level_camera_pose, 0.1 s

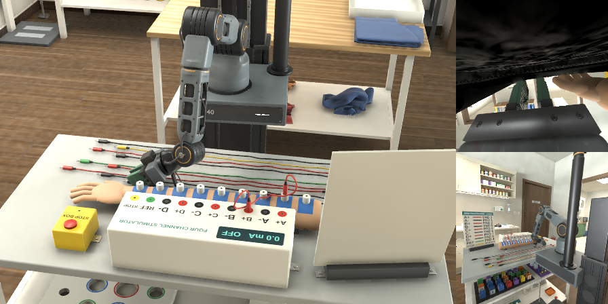R -260 1010 1423, -83 53 15, -17 1 -99, 18. Base. Camera 1035, 0 54 84, 100 0 0
R435752606417553515483501401018 B500500500

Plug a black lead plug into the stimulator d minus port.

R435753606417553515483501401018
